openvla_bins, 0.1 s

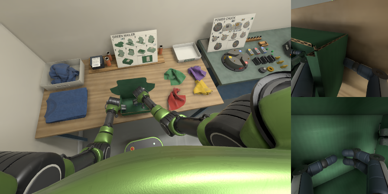R -67 66 1051, -39 42 82, -91 -4 -41, 11, tips 0 -14 128, 12 14 130, -12 14 130. L -196 108 1031, 39 23 89, -91 25 33, 4, tips 0 15 128, 12 -6 131, -12 -6 130. Base. Camera 1787, 0 -42 -91

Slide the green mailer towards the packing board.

128 128 128 128 128 128 69 128 128 128 128 128 128 128 128 128 128 128 128 128 128 128 0 128 129 129 128 128 128 128 129 126 148 117 129
